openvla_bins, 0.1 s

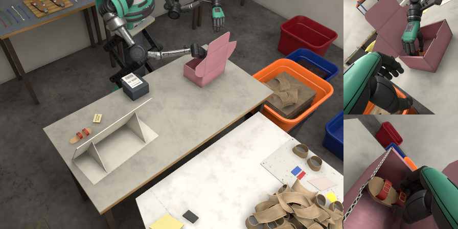R 245 -319 1964, 25 63 74, 69 -65 32, 28, tips 14 26 124, 20 69 125, 3 68 125, -12 63 122, -28 65 109. L 283 -558 2032, 2 87 50, -5 -50 87, 52, tips 15 -13 124, 21 -80 126, 4 -80 125, -12 -81 121, -27 -82 109. Base. Camera 1341, 1 -65 -76

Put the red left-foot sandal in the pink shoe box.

128 133 133 128 128 128 35 128 128 128 128 128 128 128 128 128 128 128 128 128 128 128 128 128 128 128 128 128 139 128 128 128 128 128 128 128 128 128 128 128 128 128 128 128 128 128 128
